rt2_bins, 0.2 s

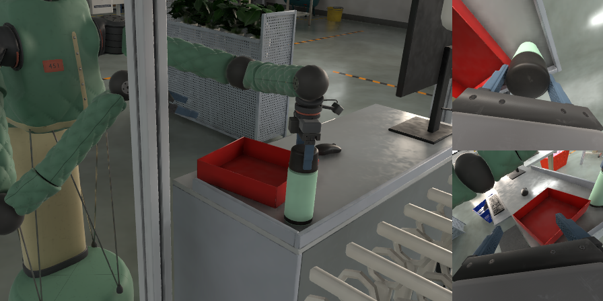R 624 161 243, 34 85 -40, 91 -40 -8, 110. L 1023 229 189, 0 0 -100, 78 -62 0, 77. Camera 1733 -757 726, -65 64 -40, 69 72 3

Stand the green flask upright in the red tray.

0 129 130 126 129 128 128 0 127 128 136 128 128 128 100
